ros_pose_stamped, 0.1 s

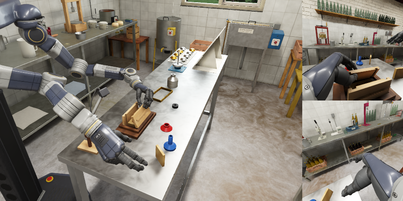R 627 -265 188, 61 35 -71, 50 -87 0, 96, tips 15 -11 123, 24 105 125, 6 106 125, -10 40 66, -22 39 59. L 605 146 88, 5 -79 -61, -86 27 -43, 7, tips 15 -34 124, 24 -55 125, 6 -56 125, -10 -43 56, -22 -42 51. Base. Camera 714 -734 669, -7 85 -53, 100 9 1
right_pose: {position: {x: 0.6274, y: -0.2653, z: 0.1876}, orientation: {x: -0.894, y: -0.238, z: -0.368, w: 0.097}}
right_gripper: {position: 0.0960}
right_thumb: {thumb_x: 0.0153, thumb_y: -0.0114, thumb_z: 0.1232}
right_index: {index_x: 0.0241, index_y: 0.1049, index_z: 0.1245}
right_middle: {middle_x: 0.0061, middle_y: 0.1057, middle_z: 0.1252}
right_ring: {ring_x: -0.0100, ring_y: 0.0403, ring_z: 0.0661}
right_little: {little_x: -0.0216, little_y: 0.0387, little_z: 0.0594}
left_pose: {position: {x: 0.6046, y: 0.1462, z: 0.0883}, orientation: {x: 0.455, y: -0.773, z: 0.396, w: 0.197}}
left_gripper: {position: 0.0069}
left_thumb: {thumb_x: 0.0152, thumb_y: -0.0336, thumb_z: 0.1236}
left_index: {index_x: 0.0241, index_y: -0.0554, index_z: 0.1249}
left_middle: {middle_x: 0.0056, middle_y: -0.0556, middle_z: 0.1250}
left_ring: {ring_x: -0.0098, ring_y: -0.0430, ring_z: 0.0558}
left_little: {little_x: -0.0220, little_y: -0.0417, little_z: 0.0509}
base: {forward: 0.0000, left: 0.0000, turn_left: 0.000}

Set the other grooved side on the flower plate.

right_pose: {position: {x: 0.6277, y: -0.2651, z: 0.1875}, orientation: {x: -0.894, y: -0.238, z: -0.368, w: 0.098}}
right_thumb: {thumb_x: 0.0154, thumb_y: -0.0121, thumb_z: 0.1231}
right_index: {index_x: 0.0240, index_y: 0.1050, index_z: 0.1242}
right_middle: {middle_x: 0.0061, middle_y: 0.1059, middle_z: 0.1252}
right_ring: {ring_x: -0.0101, ring_y: 0.0404, ring_z: 0.0662}
right_little: {little_x: -0.0213, little_y: 0.0384, little_z: 0.0594}
left_pose: {position: {x: 0.6028, y: 0.1460, z: 0.0843}, orientation: {x: 0.457, y: -0.772, z: 0.392, w: 0.202}}
left_gripper: {position: 0.0000}
left_thumb: {thumb_x: 0.0178, thumb_y: -0.0507, thumb_z: 0.1175}
left_index: {index_x: 0.0219, index_y: -0.0455, index_z: 0.1209}
left_middle: {middle_x: 0.0058, middle_y: -0.0491, middle_z: 0.1218}
left_ring: {ring_x: -0.0099, ring_y: -0.0432, ring_z: 0.0557}
left_little: {little_x: -0.0217, little_y: -0.0417, little_z: 0.0509}
